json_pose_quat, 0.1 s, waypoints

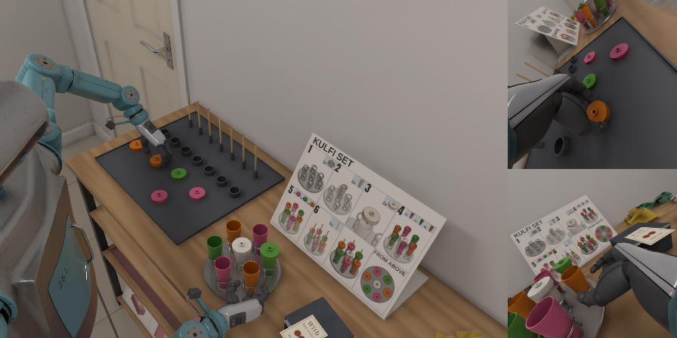R 520 29 78, 20 92 -34, 98 -21 0, 30, tips 15 16 124, 15 78 125, 7 44 74. L 258 586 27, 0 0 -100, -83 56 0, 42, tips 15 -18 124, 21 -75 125, 4 -75 125. Base. Camera 463 -661 1083, 7 74 -67, 100 -9 1
{"right": {"position": [0.520, 0.029, 0.078], "rotation": [0.361, -0.638, -0.515, -0.445], "gripper": 0.030, "thumb": [0.015, 0.016, 0.124], "index": [0.015, 0.078, 0.125], "middle": [0.007, 0.044, 0.074]}, "left": {"position": [0.258, 0.586, 0.027], "rotation": [0.002, 0.470, -0.883, 0.000], "gripper": 0.042, "thumb": [0.015, -0.018, 0.124], "index": [0.021, -0.075, 0.125], "middle": [0.004, -0.075, 0.125]}, "base": [0.000, 0.000, 0.000]}

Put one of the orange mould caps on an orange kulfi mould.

{"right": {"position": [0.525, 0.050, 0.071], "gripper": 0.031, "index": [0.015, 0.077, 0.125]}, "left": {"position": [0.287, 0.527, 0.044], "rotation": [-0.001, 0.466, -0.885, 0.001], "gripper": 0.028, "thumb": [0.016, -0.031, 0.122], "index": [0.021, -0.065, 0.123], "middle": [0.004, -0.071, 0.124]}}
